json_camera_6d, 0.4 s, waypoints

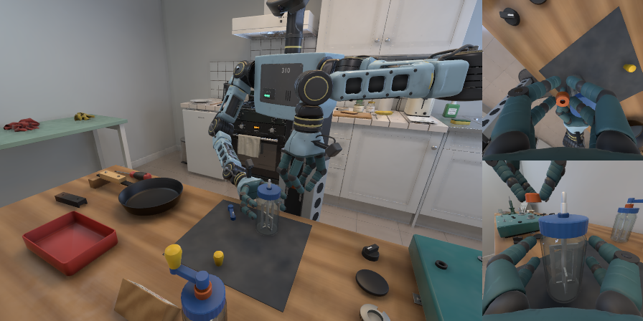R 72 121 597, 42 34 -84, -91 15 -40, 75, tips 19 -45 131, 19 45 131, -19 45 131, -19 -45 131. L 141 57 531, -1 93 37, -91 15 -40, 7, tips 19 13 129, 19 -10 128, -19 -17 130, -19 18 131. Base. Camera 410, 1 -93 -37
{"right": {"position": [0.072, 0.121, 0.597], "rotation": [0.006, -0.928, -0.374, -0.905, 0.154, -0.395], "gripper": 0.075, "thumb": [0.019, -0.045, 0.131], "index": [0.019, 0.045, 0.131], "middle": [-0.019, 0.045, 0.131], "ring": [-0.019, -0.045, 0.131]}, "left": {"position": [0.141, 0.057, 0.531], "rotation": [0.422, 0.343, -0.839, -0.906, 0.148, -0.396], "gripper": 0.007, "thumb": [0.019, 0.013, 0.129], "index": [0.019, -0.010, 0.128], "middle": [-0.019, -0.017, 0.130], "ring": [-0.019, 0.018, 0.131]}, "base": [0.000, 0.000, 0.000]}

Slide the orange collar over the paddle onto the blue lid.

{"right": {"position": [0.072, 0.121, 0.597], "rotation": [0.005, -0.927, -0.374, -0.906, 0.154, -0.395], "gripper": 0.075, "thumb": [0.019, -0.046, 0.131], "index": [0.019, 0.046, 0.131], "middle": [-0.019, 0.045, 0.131], "ring": [-0.019, -0.045, 0.131]}, "left": {"position": [0.080, 0.023, 0.545], "rotation": [0.271, 0.363, -0.892, -0.963, 0.098, -0.252], "gripper": 0.006, "thumb": [0.019, 0.013, 0.129], "index": [0.019, -0.010, 0.128], "middle": [-0.019, -0.009, 0.128], "ring": [-0.019, 0.010, 0.128]}, "base": [0.000, 0.000, 0.000]}
